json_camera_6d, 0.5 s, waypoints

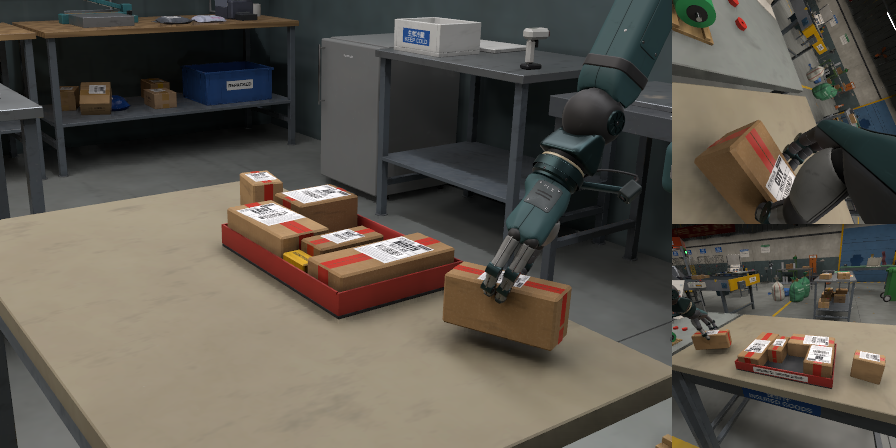R 221 75 1062, -28 85 46, -55 25 -80, 52, tips 16 13 124, 21 80 125, 4 80 125. Base. Camera 1358, 1 -95 -32
{"arm": {"position": [0.221, 0.075, 1.062], "rotation": [0.789, 0.473, -0.392, -0.546, 0.249, -0.800], "gripper": 0.052, "thumb": [0.016, 0.013, 0.124], "index": [0.021, 0.080, 0.125], "middle": [0.004, 0.080, 0.125]}, "base": [0.000, 0.000, 0.000]}

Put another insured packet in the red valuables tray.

{"arm": {"position": [0.186, -0.010, 1.092], "rotation": [0.723, 0.500, -0.476, -0.639, 0.224, -0.736], "gripper": 0.037, "thumb": [0.017, 0.038, 0.120], "index": [0.020, 0.063, 0.122], "middle": [0.004, 0.071, 0.123]}, "base": [0.000, 0.000, 0.000]}
